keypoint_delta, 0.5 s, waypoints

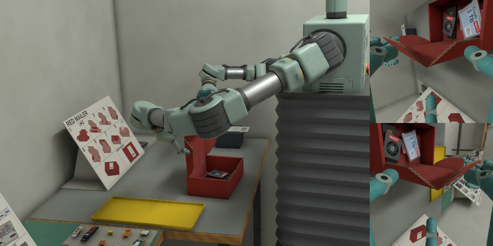R 61 511 1865, -10 54 -84, -61 -70 -37, 98, tips 0 -57 147, 49 28 147, -50 29 147. L -35 510 1592, 44 54 72, 24 70 -67, 98, tips 0 57 147, 50 -29 147, -49 -29 147. Base. Camera 1520, -1 28 96, 100 5 0

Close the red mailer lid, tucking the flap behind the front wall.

R496519470502503502497497499t500500500i500500500m500500500 L515518525500497504502503498t500500500i500500500m500500500 B500500500
